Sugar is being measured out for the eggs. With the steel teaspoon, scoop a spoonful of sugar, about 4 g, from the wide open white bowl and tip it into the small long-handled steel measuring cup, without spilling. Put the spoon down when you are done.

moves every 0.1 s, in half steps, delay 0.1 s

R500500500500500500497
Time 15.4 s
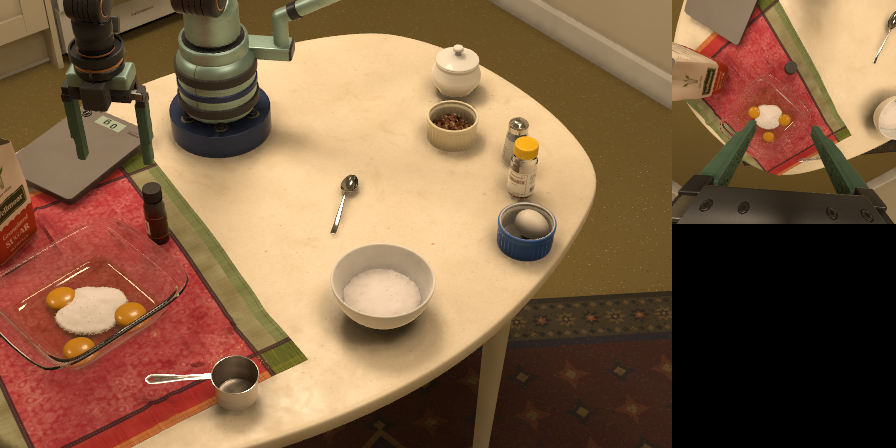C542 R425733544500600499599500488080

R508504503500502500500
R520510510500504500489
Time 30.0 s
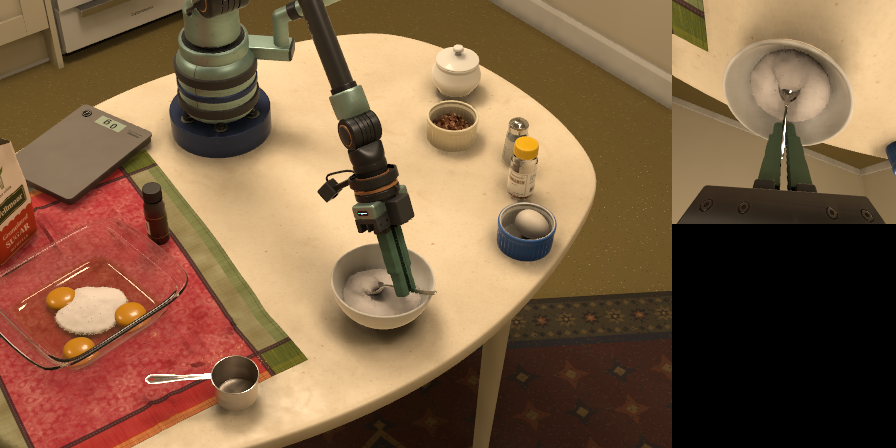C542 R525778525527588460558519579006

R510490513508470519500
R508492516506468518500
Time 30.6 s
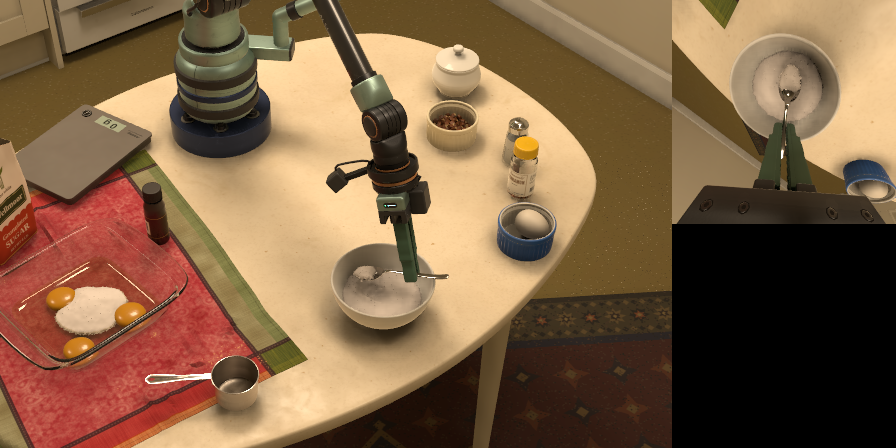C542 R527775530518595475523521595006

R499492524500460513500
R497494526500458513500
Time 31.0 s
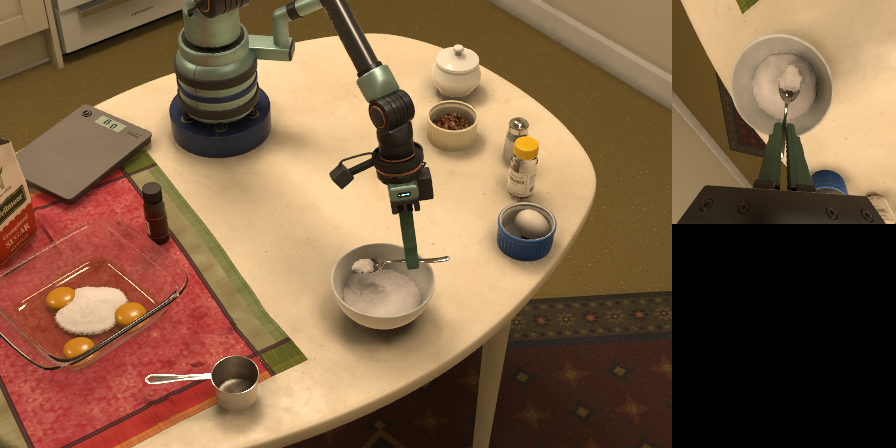C542 R527773536514597481487520597006

R492494524497456510500
R487494526497454510500
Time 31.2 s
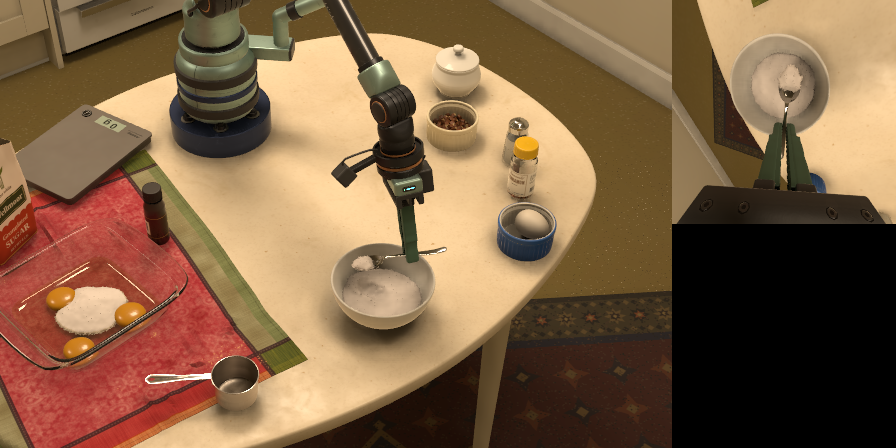C542 R526773538513598483470520593006

R487492523498456509500
R488494521498458509500
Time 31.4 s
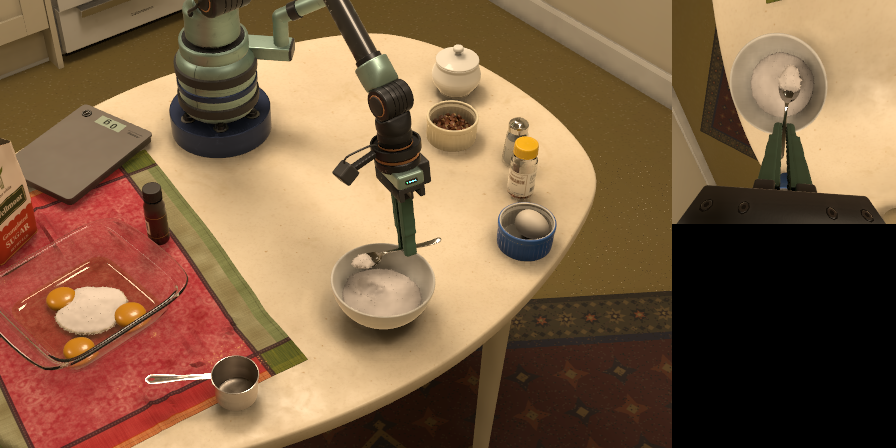C542 R525772541512598484454520586006

R489496517498468506500
R493496509498480503500
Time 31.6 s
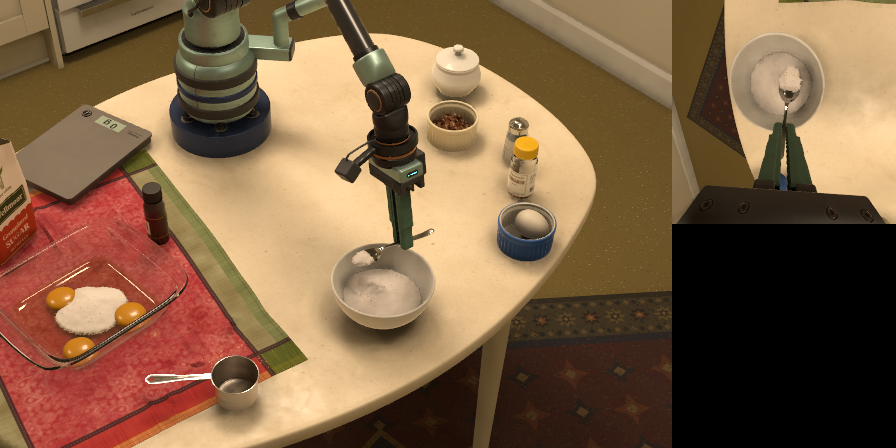C542 R524771543512598485443519580006

hold
hold
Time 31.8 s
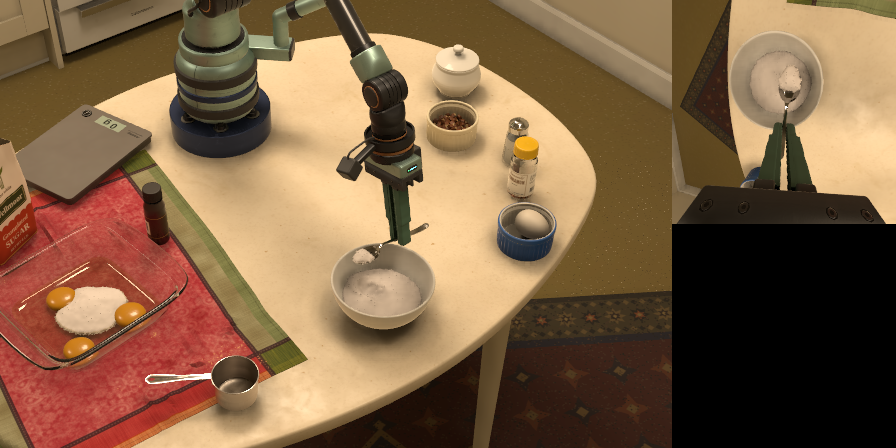C542 R523771544512598485436519574006

hold
R500500500500500500500
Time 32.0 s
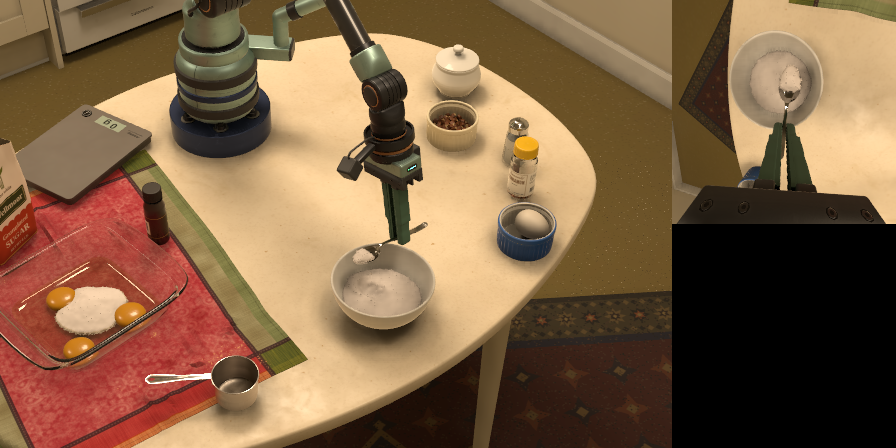C542 R523771544512598485436519574006

hold
hold
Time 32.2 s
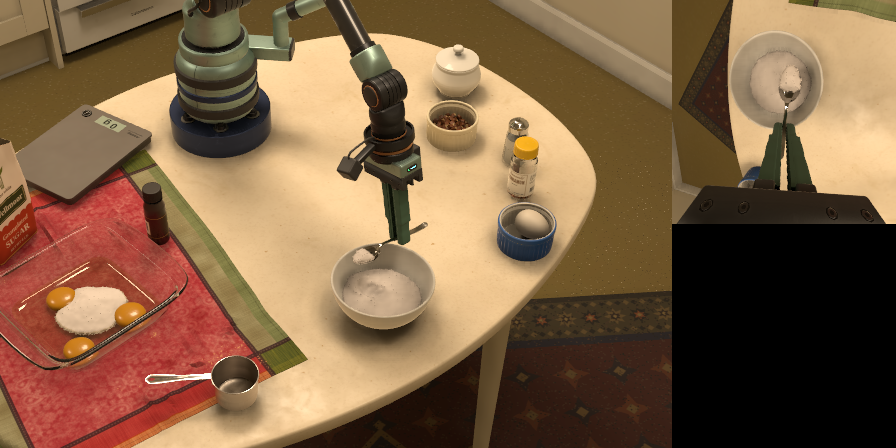C542 R523771544512598485436519574006

hold
R495500493
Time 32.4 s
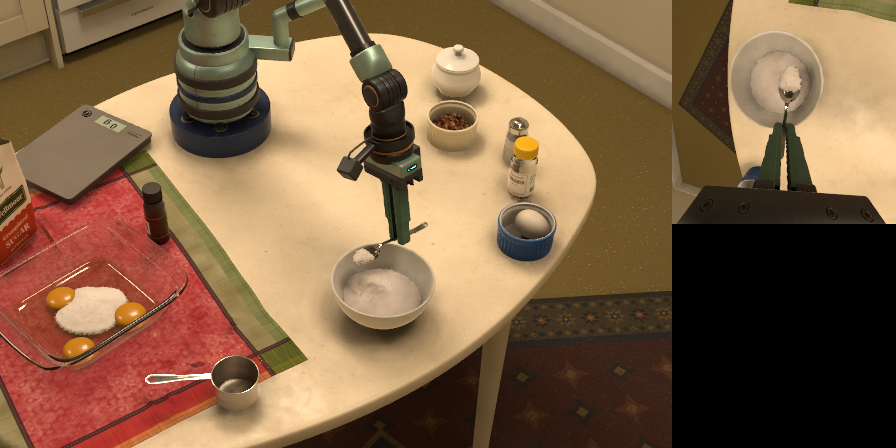C542 R523771544512598485436519574006

R490500487500504500500
R483498476500508500500
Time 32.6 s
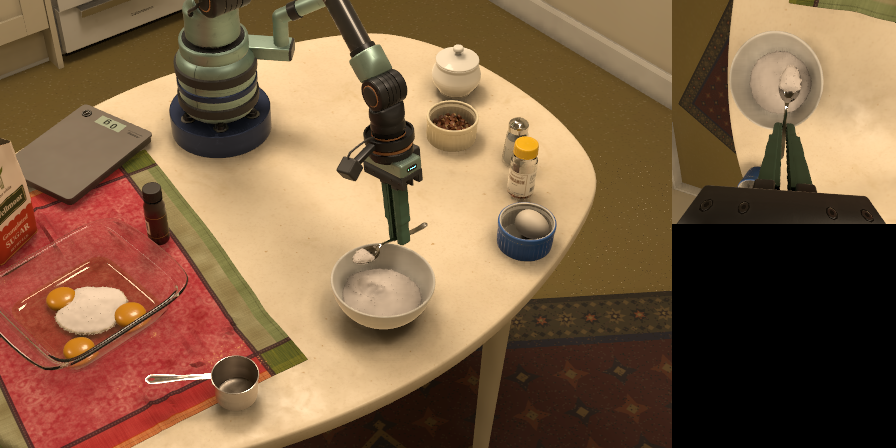C542 R522771543512598485436519574006

R476498463500512500500
R465498450500516500500
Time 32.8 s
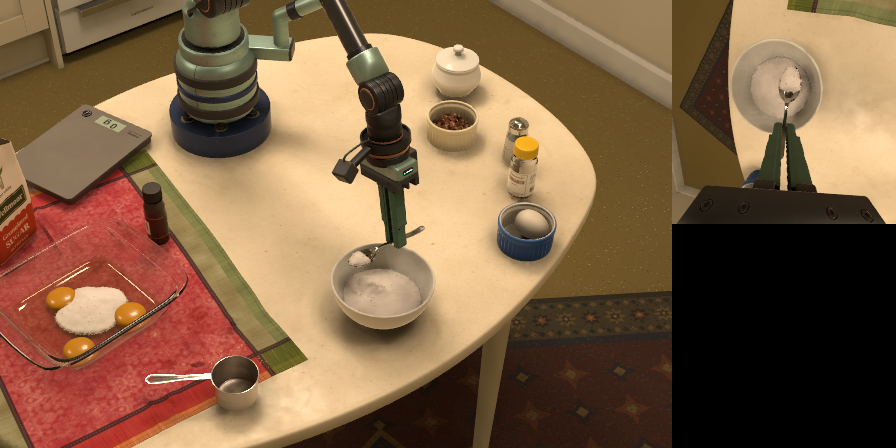C542 R520771540511598485439519577006

R456498440500518500500
R451498433500520500500
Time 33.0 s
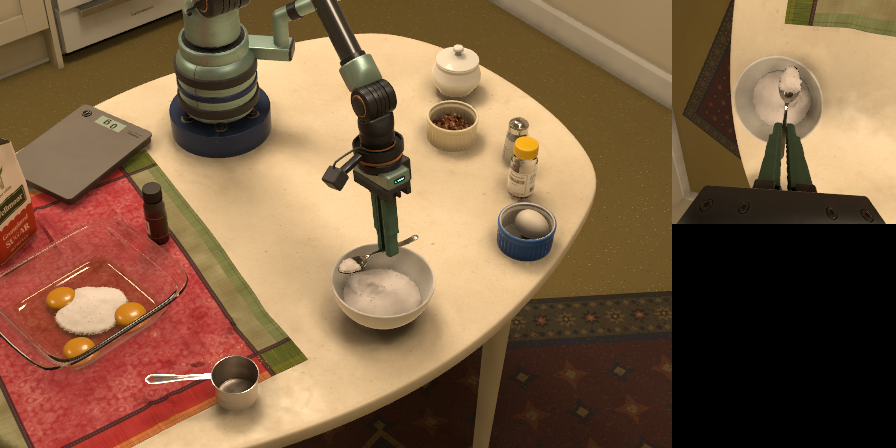C542 R516770535510598484444519581006

R449500429498522499500
R447502428498520499500
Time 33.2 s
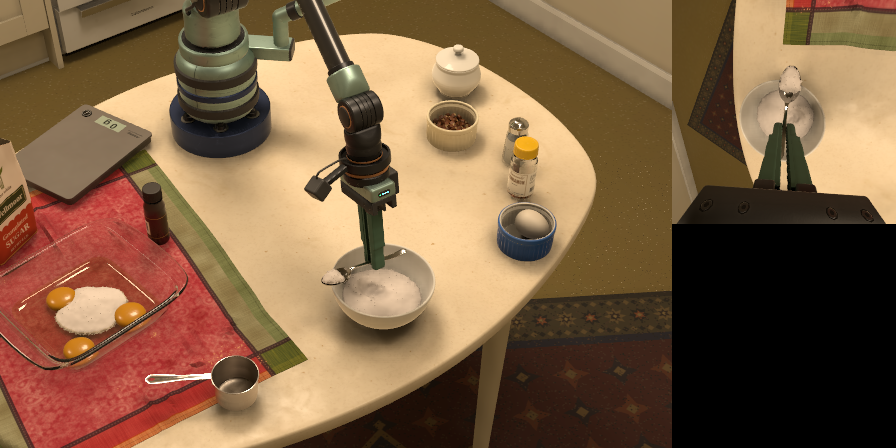C542 R511770527509598484450519585006

R447502428500520500500
R449506432500520500500
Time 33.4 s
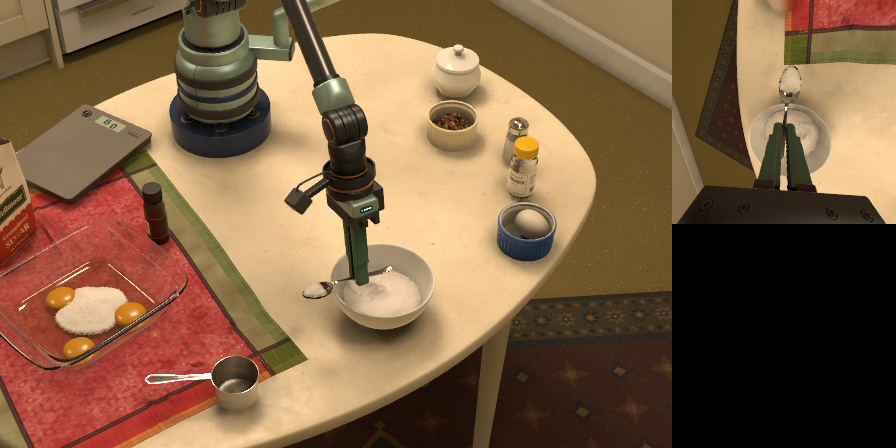C542 R507771521508598483456519588006

R448508434498518499500
R451510436498516499500
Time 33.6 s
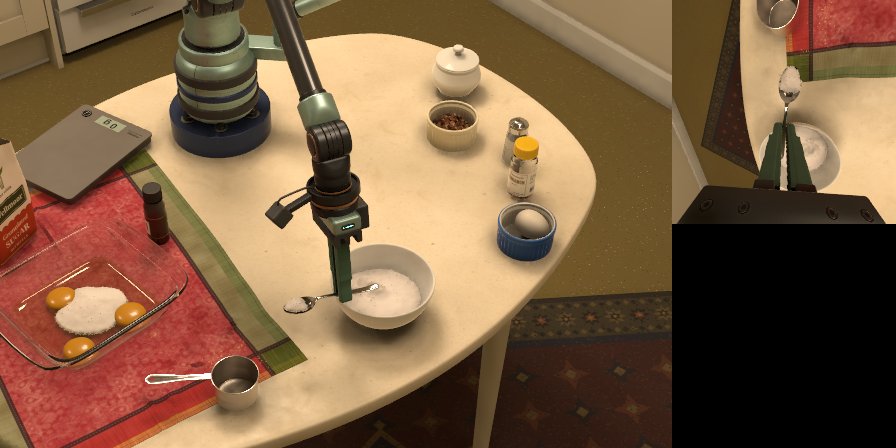C542 R500771512507598483464519591006

R451512439500516500500
R454512441500516500500
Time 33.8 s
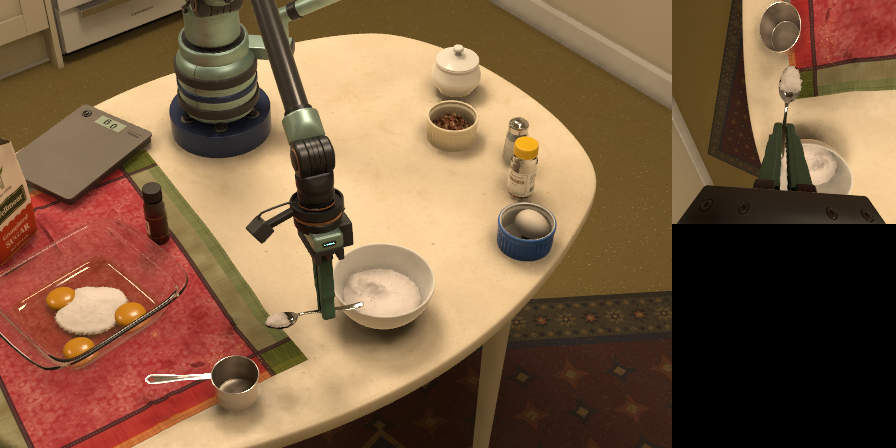C542 R496772507506598482468519593006

R458510447498514499500
R465508457498510499500
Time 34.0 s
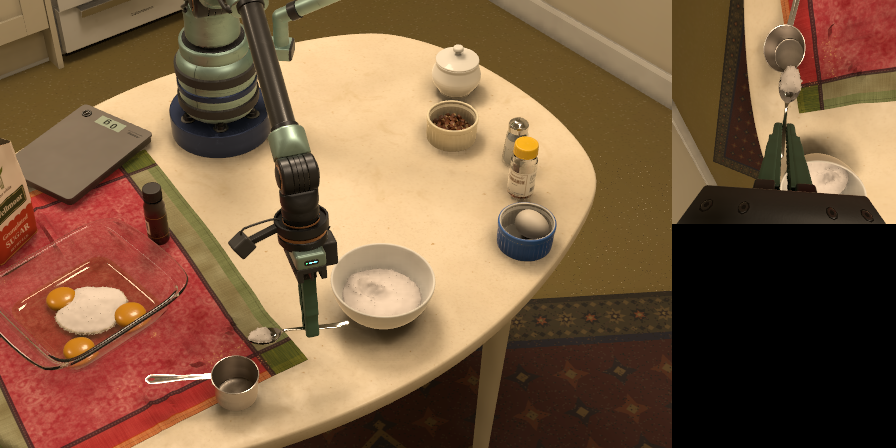C542 R489774499505598482475519595006

R473506466500508500500
R480504477500506500500
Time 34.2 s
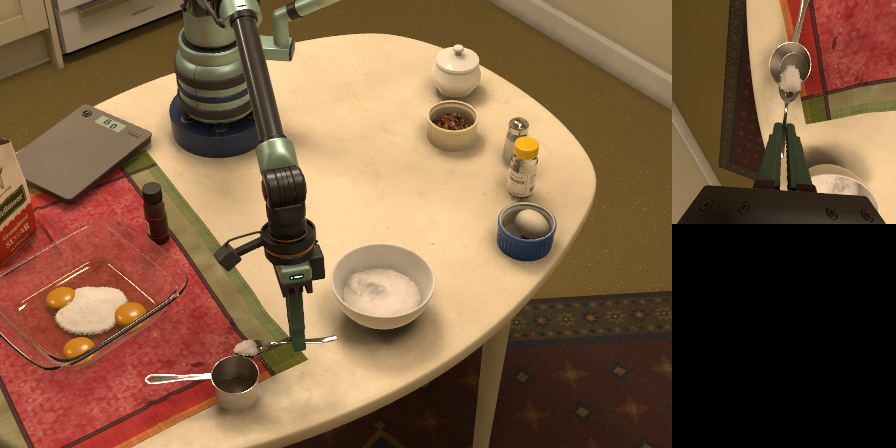C542 R487775496505598482478519596006

R490504487
R495502493
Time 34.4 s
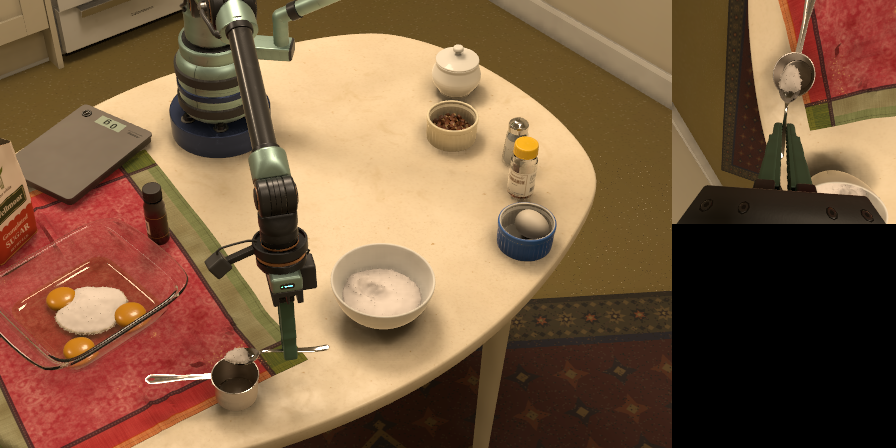C542 R484775493504598482481519596006

hold
hold
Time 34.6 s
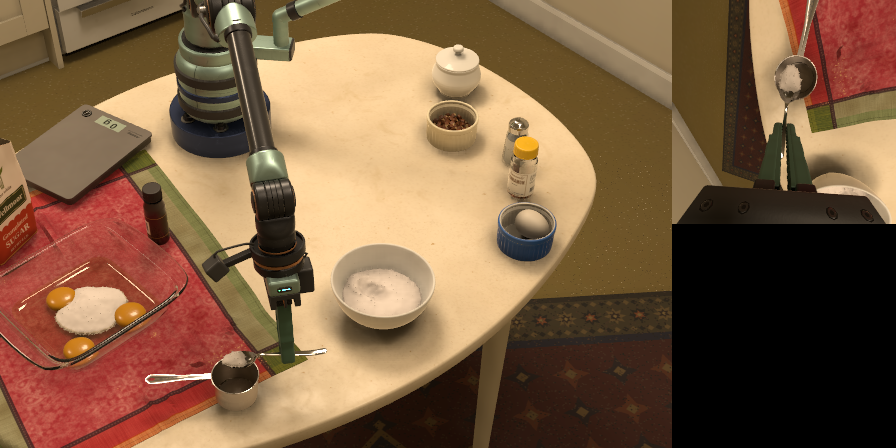C542 R484775492504598482481519596006

hold
R501500498494502498500
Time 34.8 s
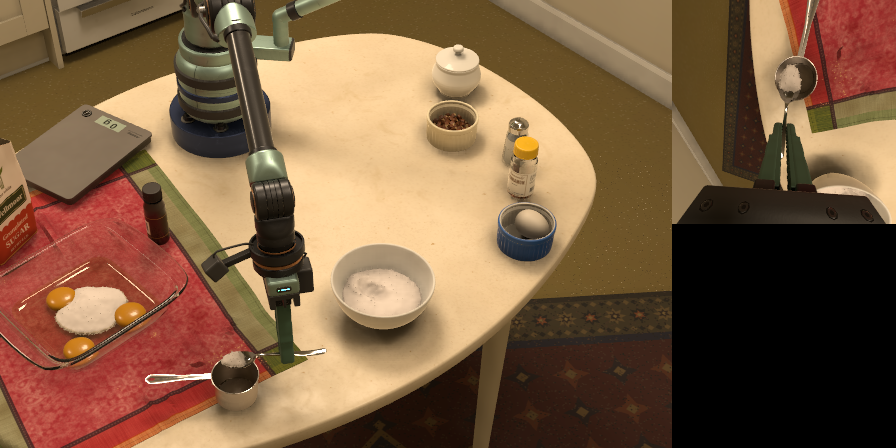C542 R484775492504598482481519596006

R501502496490504497500
R501502493482508494500
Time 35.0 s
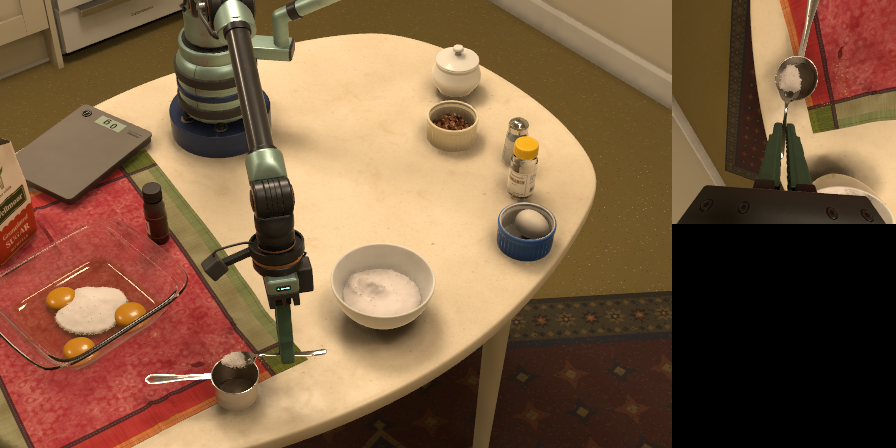C542 R484775492505597478482523596006

R500502490475510490500
R500502490470512489500
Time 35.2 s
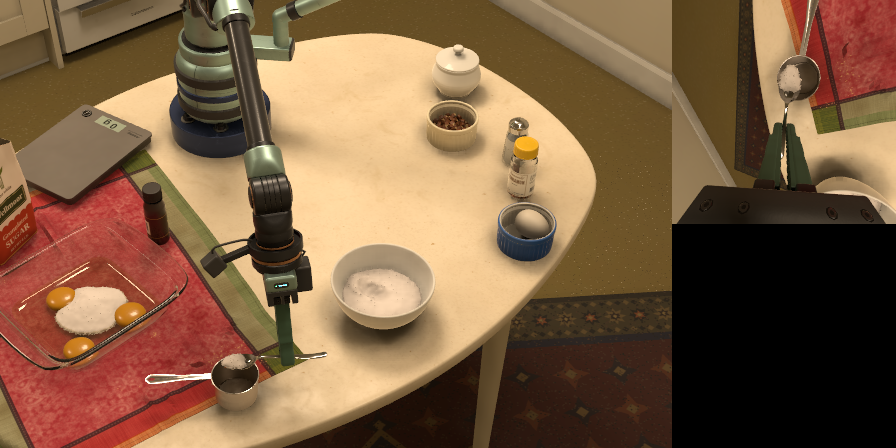C542 R484776491508595468487533594006

R500502490469512488500
R500500490468512485500
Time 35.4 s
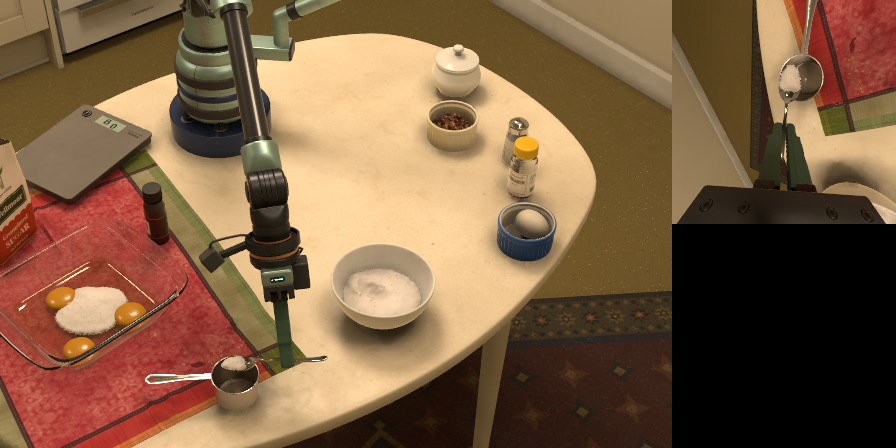C542 R484776490510590457493544590006

R500498490470514484500
R499496489471514485500
